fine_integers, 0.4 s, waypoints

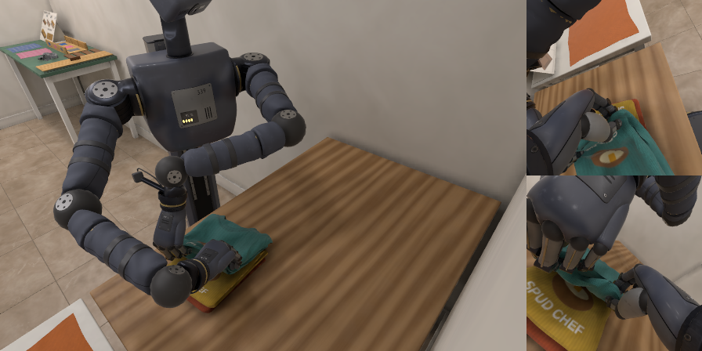R 511 -108 870, -21 27 -94, -57 75 34, 5, tips 20 43 122, 20 64 126, 4 60 125, -12 56 122, -28 58 109. L 407 -184 888, -22 26 -94, -60 72 34, 0, tips 19 -46 122, 22 -62 127, 4 -57 125, -12 -51 122, -27 -53 109. Base. Camera 1016 -222 1509, -73 35 -59, 47 88 -5
51085,-10810,86994,9615,-28321,-4933,477,2030,4262,12224,2014,6435,12566,448,6045,12511,-1232,5615,12175,-2790,5844,10896,40680,-18390,88780,10174,-28055,-4897,0,1855,-4601,12166,2179,-6232,12677,434,-5710,12515,-1247,-5103,12180,-2709,-5297,10945,0,0,0

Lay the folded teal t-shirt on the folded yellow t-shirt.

51694,-11967,86416,9610,-28341,-4904,0,1739,5749,11620,2071,5055,12144,473,5422,12242,-1234,5655,12177,-2784,5841,10898,41087,-19309,87746,10182,-28057,-4897,0,2076,-7756,10234,1938,-3339,11376,490,-4484,11894,-1242,-5061,12162,-2702,-5293,10945,-1,0,-4
